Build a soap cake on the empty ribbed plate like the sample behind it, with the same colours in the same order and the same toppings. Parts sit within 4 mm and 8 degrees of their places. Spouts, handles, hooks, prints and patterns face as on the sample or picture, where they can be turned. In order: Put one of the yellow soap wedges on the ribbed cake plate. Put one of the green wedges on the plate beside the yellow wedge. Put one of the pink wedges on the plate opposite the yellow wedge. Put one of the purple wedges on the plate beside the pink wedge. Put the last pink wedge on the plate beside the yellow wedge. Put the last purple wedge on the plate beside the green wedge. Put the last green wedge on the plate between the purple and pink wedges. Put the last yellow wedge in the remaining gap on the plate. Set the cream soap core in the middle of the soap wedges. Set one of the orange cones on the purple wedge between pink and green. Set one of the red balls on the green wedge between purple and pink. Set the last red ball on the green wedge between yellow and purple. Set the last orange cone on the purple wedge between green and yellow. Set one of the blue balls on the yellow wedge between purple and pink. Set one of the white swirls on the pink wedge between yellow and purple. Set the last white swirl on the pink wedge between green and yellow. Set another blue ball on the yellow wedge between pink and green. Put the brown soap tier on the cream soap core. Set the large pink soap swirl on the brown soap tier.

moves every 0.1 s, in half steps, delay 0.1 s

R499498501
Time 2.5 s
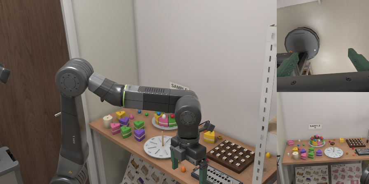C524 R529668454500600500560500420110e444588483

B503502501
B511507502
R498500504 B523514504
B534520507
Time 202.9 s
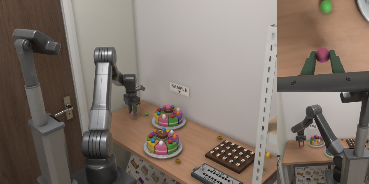C524 R477735688500600500563501423029e453617622

R548456405499510499500
R548460402500510500500
R548462402500510500500
R549464404499510499500
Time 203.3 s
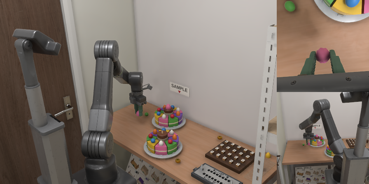C524 R487726669500600501558501418029e457605607

R551468402497508500500
R551470399499508501500
R551474399500510500500
R549476401499510499500
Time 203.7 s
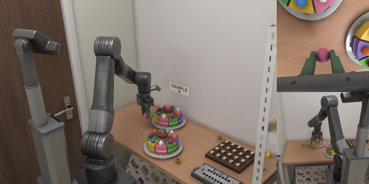C524 R498719648499600500552501415029e460597592

R549478401499508499500
R551480399499508499500
R549484401500510500500
R545490408500510500500
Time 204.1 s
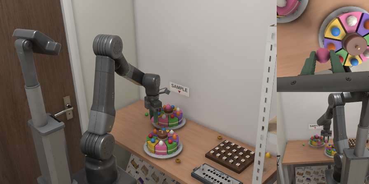C524 R509715627500600500547500412029e462592579

R537496426499506499500
R527500447499504499500
R515500472
hold
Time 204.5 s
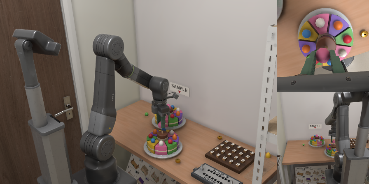C524 R517713611500600501542501409029e463590571

hold
hold
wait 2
R499500501
hold
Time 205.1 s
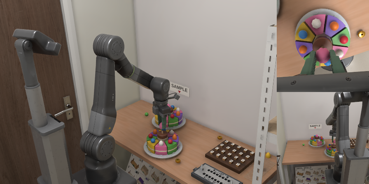C524 R517713609500600500542500409029e463590571

hold
R499500499
hold
R499502499
R499514499
R500526500
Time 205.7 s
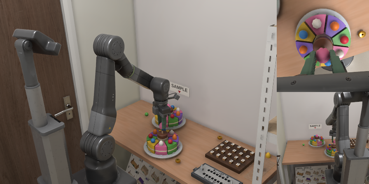C524 R517714610500600500542500409029e463590571

R500526500
R500520500
R499518499
R499518499
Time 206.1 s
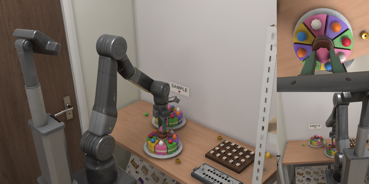C524 R517719610500600500542500409029e466592574

R499516499500502500500
R499516499
R500510500500500500500
R500506500
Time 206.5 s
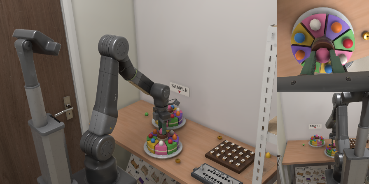C524 R517722610500600500541500409029e468593576

hold
hold
R500504500
R500502500500500500511
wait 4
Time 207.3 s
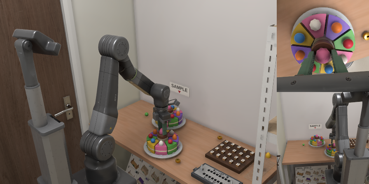C524 R517722610500600500541500409040e468593577

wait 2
R499498499
hold
R497498497
hold
R499498499
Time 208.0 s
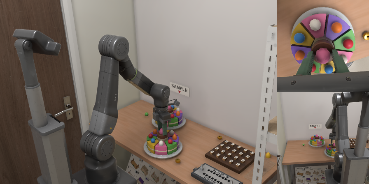C524 R517722610500600500541500409040e468593577

hold
hold
R499480499
R499456499500500500540
R493434496500500500540
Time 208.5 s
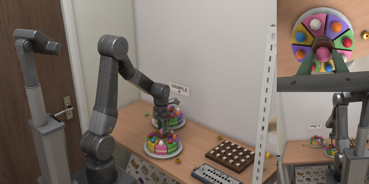C524 R517720610500600500541500409040e467592575

R483422491500500500540
R464420482500500500540
R444428473500500500540
R431446469500500500536
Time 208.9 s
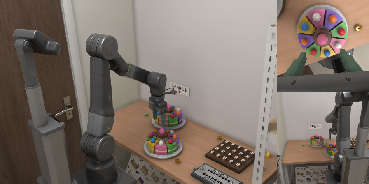C524 R512704607500600500541500409080e457588564

R430464467
R441482473
R457496481
R476502490
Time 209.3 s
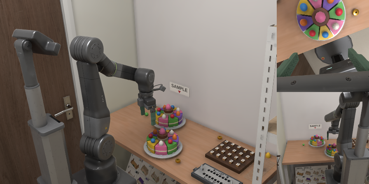C524 R498697601500600500541500409110e445585549

hold
hold
hold
hold
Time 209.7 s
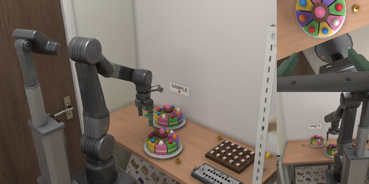C524 R497697600500600500541500409110e443585547

hold
R501500501
hold
hold
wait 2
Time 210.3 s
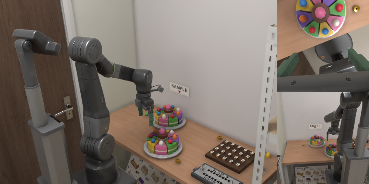C524 R497697601500600500541500409110e443585547

hold
hold
hold
hold
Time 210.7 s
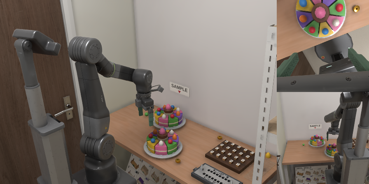C524 R497697601500600500541500409110e443585547

hold
hold
hold
hold
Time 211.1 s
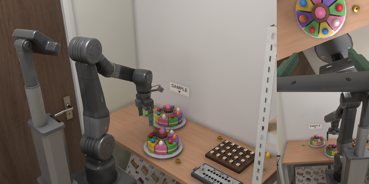C524 R497697601500600500541500409110e443585547

done
